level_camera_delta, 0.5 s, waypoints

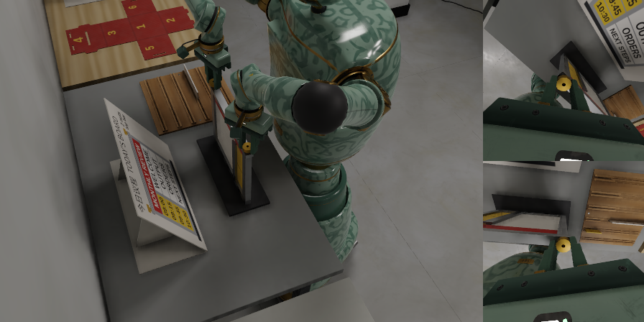R -82 902 1052, 0 100 0, -63 0 78, 25. L 15 902 801, 0 100 0, -83 0 55, 25. Base. Camera 1155, 0 77 64, 100 0 0

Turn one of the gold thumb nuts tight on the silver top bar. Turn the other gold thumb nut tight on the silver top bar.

R500500500500625500475 L499499500500626500475 B500500500
